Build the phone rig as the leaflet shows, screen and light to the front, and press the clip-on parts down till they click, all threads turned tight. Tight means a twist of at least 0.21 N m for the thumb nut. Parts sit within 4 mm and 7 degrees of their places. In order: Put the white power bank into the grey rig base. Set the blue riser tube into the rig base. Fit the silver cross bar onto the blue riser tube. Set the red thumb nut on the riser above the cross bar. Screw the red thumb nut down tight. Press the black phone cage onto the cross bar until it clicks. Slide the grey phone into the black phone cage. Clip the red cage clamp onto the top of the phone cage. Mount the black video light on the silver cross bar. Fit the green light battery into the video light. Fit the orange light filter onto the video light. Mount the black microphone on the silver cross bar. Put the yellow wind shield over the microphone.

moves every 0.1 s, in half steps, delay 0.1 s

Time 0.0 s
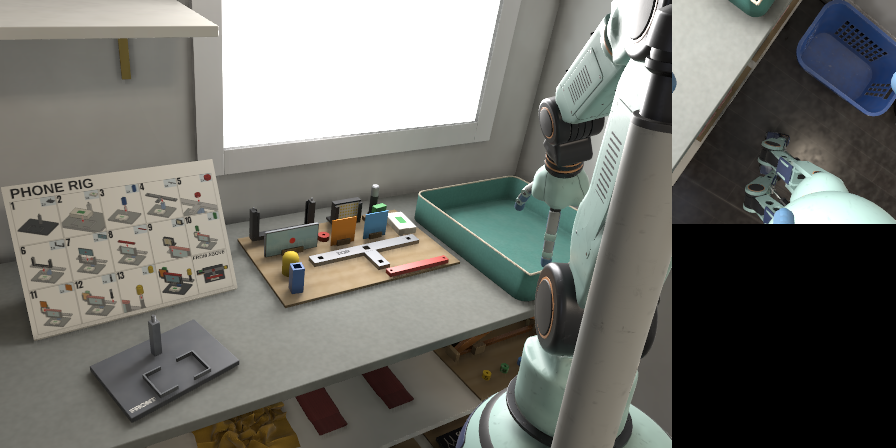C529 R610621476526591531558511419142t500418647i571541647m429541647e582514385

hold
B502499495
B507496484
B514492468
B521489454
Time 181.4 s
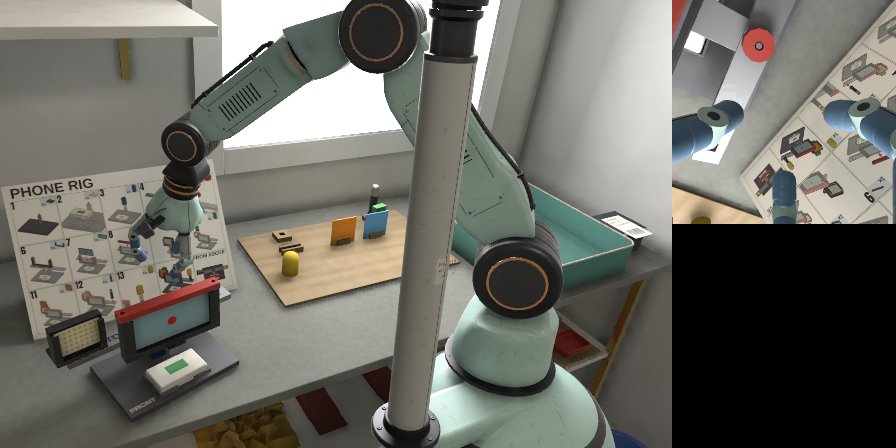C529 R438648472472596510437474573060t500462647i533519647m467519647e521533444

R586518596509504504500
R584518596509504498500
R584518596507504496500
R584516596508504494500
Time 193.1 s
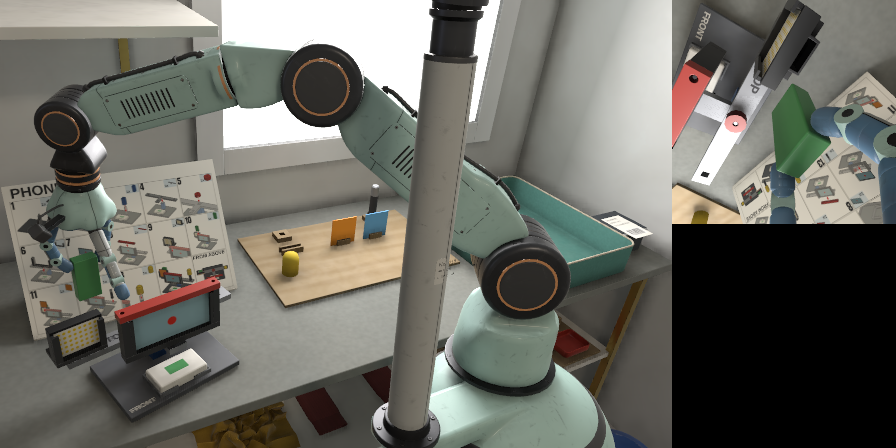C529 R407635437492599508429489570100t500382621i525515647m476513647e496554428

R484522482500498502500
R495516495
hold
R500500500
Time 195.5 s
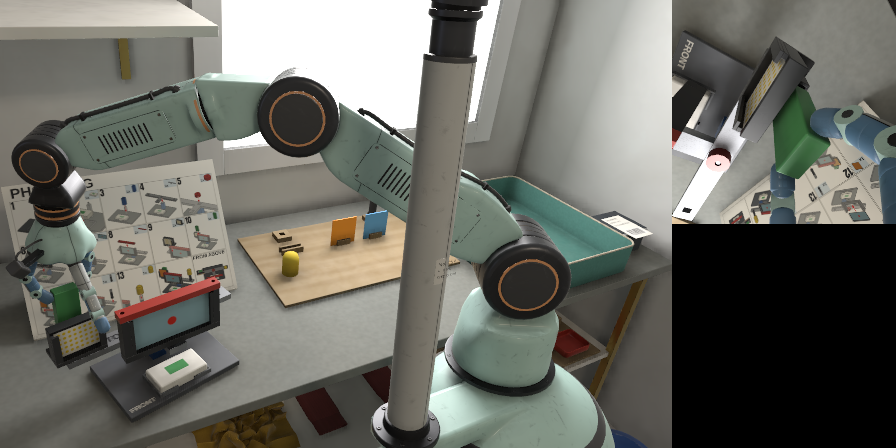C529 R403645434491599507428489569100t500382621i524515647m475513647e493559427

R500468500
R500480500
hold
hold
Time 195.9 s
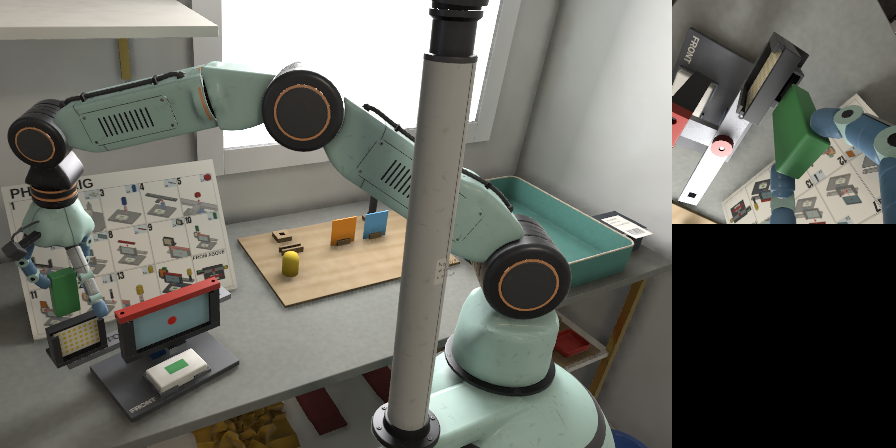C529 R403639434491599507428489569100t500382621i524515647m475513647e494557427

hold
R500508500502502499500
R498518500503502497500
R499528498
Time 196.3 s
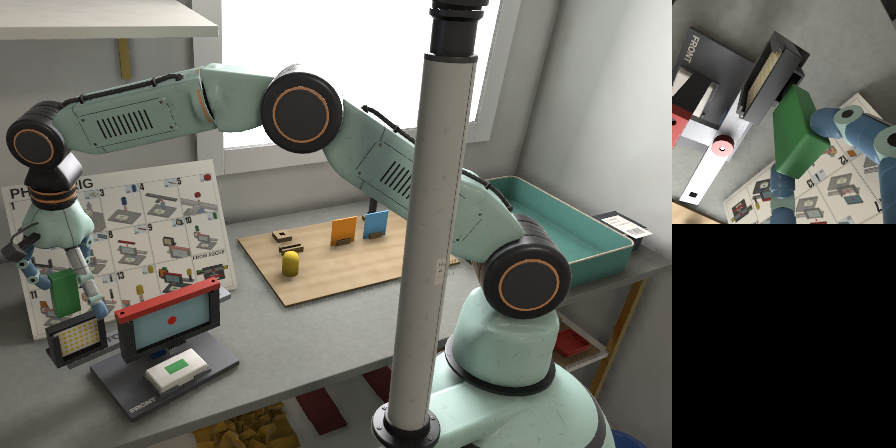C529 R403640434492599508429489569100t500382621i524515647m475513647e493558427

R500532498
R502530499
R502524500
R502518500
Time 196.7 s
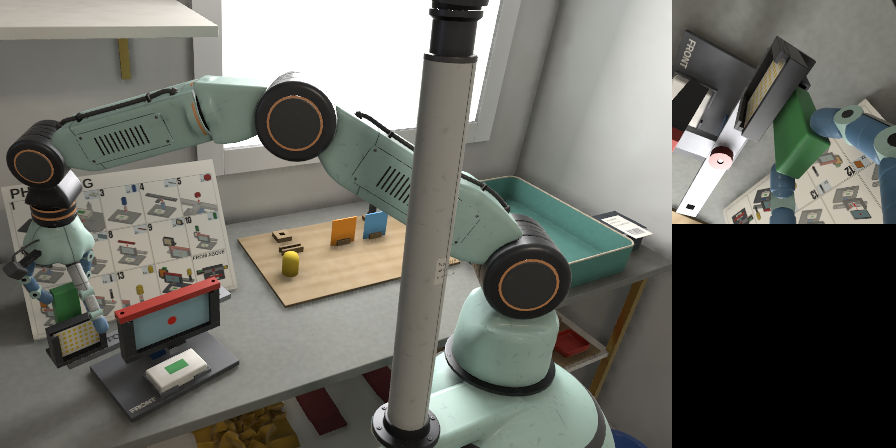C529 R403648433493599508429490569100t500382621i524515647m475513647e492561427

R500514500
R500510500
R500508500
R500506500
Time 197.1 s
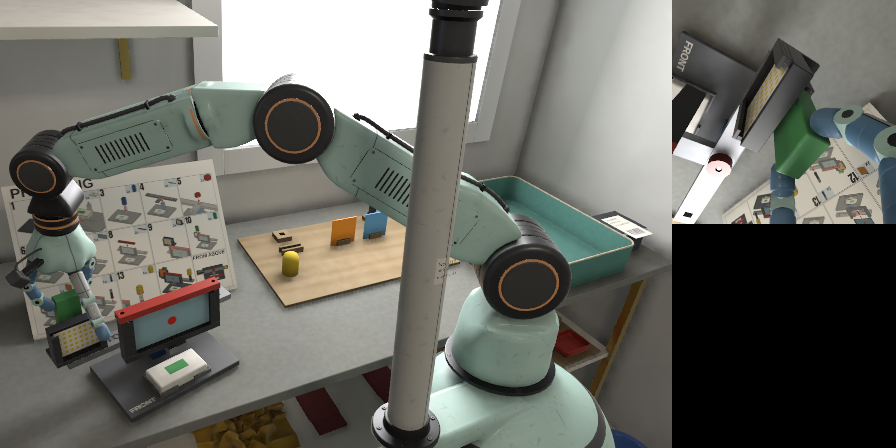C529 R403650433493599508429490569100t500382621i524515647m475513647e491562427

hold
hold
hold
R500508500
R500520500
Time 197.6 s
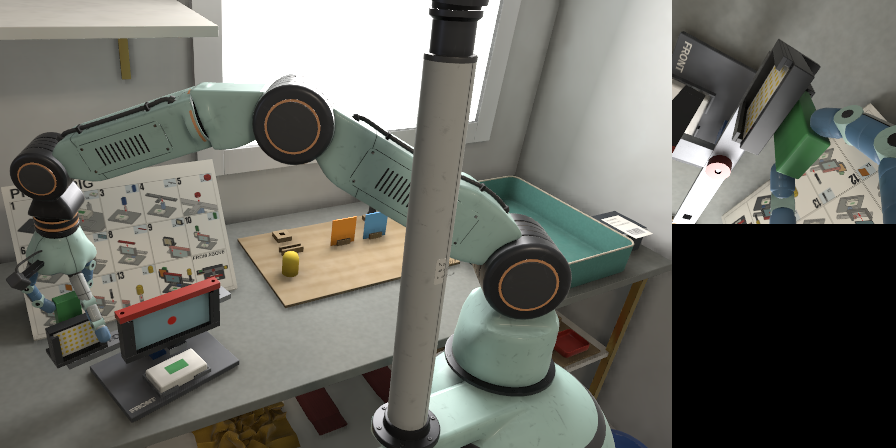C529 R403651433493599508429489569100t500382621i524515647m475513647e491562427

R498522500
R500516500
R500510498
R500506498
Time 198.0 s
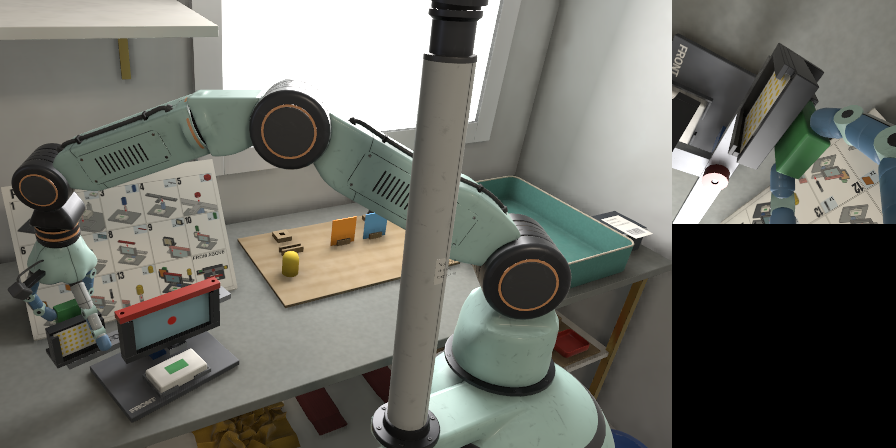C529 R403655433493599508429490569100t500382621i524515647m475513647e490564427

hold
hold
hold
Rt500499499i505503500m494503500
Ri505503499
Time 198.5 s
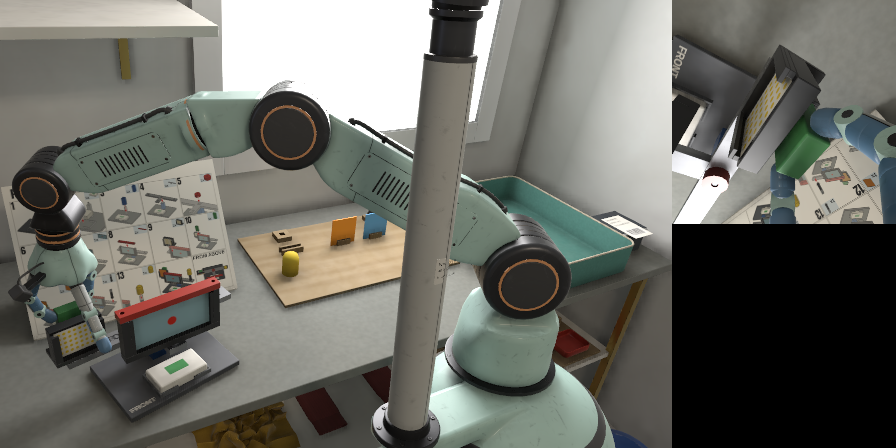C529 R403656433493599508429490569101t500382621i524515647m474514647e490564427

hold
Rt500500501i505503499m494503499
Ri507503500m495504499
Rm497503500
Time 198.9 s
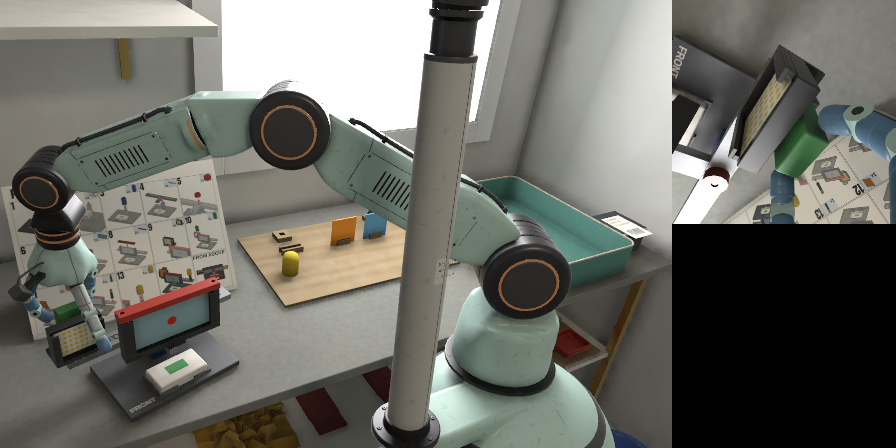C529 R403655433493599508429489569111t500382622i531519646m467517647e490564427

Ri504501501
Rt500499499
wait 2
R500486500t500535524m499501500
R500470500t500549526
